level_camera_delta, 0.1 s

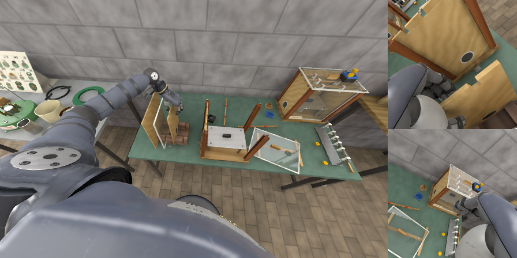R 491 146 220, 0 100 0, 36 0 93, 96, tips 15 -12 123, 21 106 124, 4 106 125, -13 107 122, -28 104 102. L -117 556 485, -14 99 2, -98 -14 17, 24, tips 15 -27 125, 21 -66 125, 4 -66 125, -12 -67 122, -28 -69 109. Base. Head 21 56. Camera 1528, 0 83 55, 100 0 0

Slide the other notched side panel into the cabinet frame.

R500500500 L500511500500500500499t500500500i500500500m500500500r500500500l500499500 B500500500 E499500
